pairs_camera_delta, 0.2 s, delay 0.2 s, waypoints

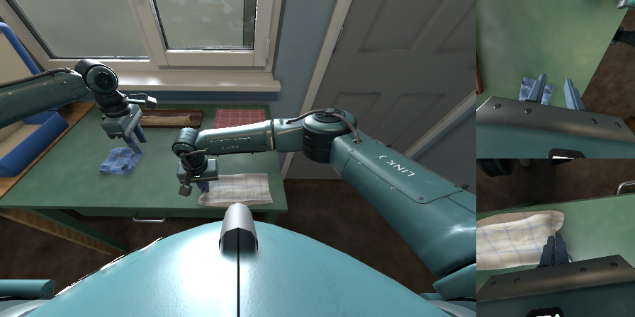R -111 100 567, 5 65 76, -99 10 -2, 4. L -309 -45 532, 1 65 76, 1 76 -65, 36. Base. Head 0 50. Camera 1268, 0 -65 -76

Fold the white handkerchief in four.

R: position x=+30 y=-26 z=-31 rotation rx=-0.3 ry=-3.4 rz=+3.9 grip=+1 | L: position x=+0 y=+1 z=+0 rotation rx=+0.4 ry=+0.2 rz=+0.5 | base forward=+0 left=+0 turn_left=+0.0 | head pan=+0.4 tilt=+0.0
